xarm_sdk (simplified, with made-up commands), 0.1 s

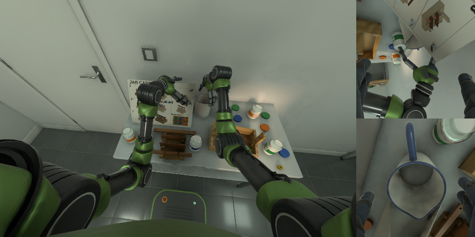R 722 -111 167, 0 0 -100, -86 -50 0, 126, tips 0 -72 146, 12 71 147, -12 71 147. L 612 32 309, 44 -64 -63, 90 33 29, 126, tips 0 75 145, 12 -74 147, -12 -74 147. Base. Head 6 55. Camera 106 7 788, 56 6 -82, 10 -99 0
right.set_servo_cartesian([721.7, -110.9, 166.7, 180.0, 0.1, -59.7])
right.set_gripper_position(850)
right.move_thumb(0.0, -72.3, 145.5)
right.move_index(11.5, 70.8, 146.7)
right.move_middle(-11.5, 71.0, 147.1)
left.set_servo_cartesian([612.3, 32.2, 308.5, 155.6, 46.1, 92.2])
left.set_gripper_position(850)
left.move_thumb(0.0, 75.2, 145.4)
left.move_index(11.5, -74.1, 146.5)
left.move_middle(-11.5, -74.1, 146.5)
base.move(0.0, 0.0, 0.0)
head.move(5.8, 55.4)

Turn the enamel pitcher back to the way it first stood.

right.set_servo_cartesian([721.6, -112.4, 142.4, 180.1, 0.1, -59.1])
right.set_gripper_position(813)
right.move_thumb(0.0, -67.2, 146.7)
right.move_index(11.5, 66.9, 147.2)
right.move_middle(-11.5, 67.7, 147.6)
left.set_servo_cartesian([612.5, 32.1, 308.4, 155.6, 46.1, 92.2])
base.move(0.0, -0.1, 0.0)
